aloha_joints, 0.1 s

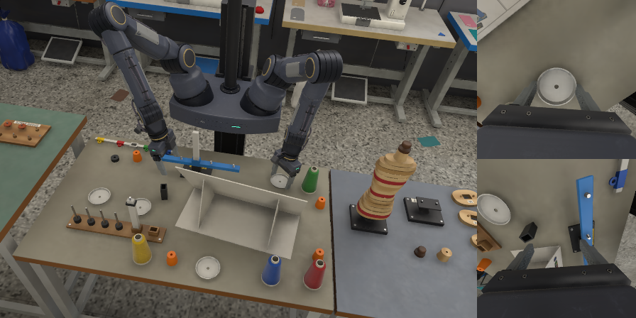R joints 19 40 19 121 -46 25 -42, 391 -157 113, 4 25 -97, -98 18 0, 94. L joints 11 50 -21 132 -24 -12 -46, 301 269 15, 9 -10 -99, -71 -71 1, 77. Torso joints 569. Base. Camera 1323 175 1099, -71 -6 -70, -14 99 6
[0.193, 0.881, -0.361, 2.300, -0.412, -0.212, -0.796, 0.70, 0.337, 0.696, 0.332, 2.108, -0.803, 0.435, -0.738, 0.85, 0.569, 0.000, 0.000, 0.000]

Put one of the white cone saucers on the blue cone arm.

[0.195, 0.882, -0.361, 2.297, -0.413, -0.210, -0.796, 0.67, 0.361, 0.731, 0.331, 1.959, -0.754, 0.520, -0.748, 0.95, 0.569, 0.000, 0.000, 0.000]
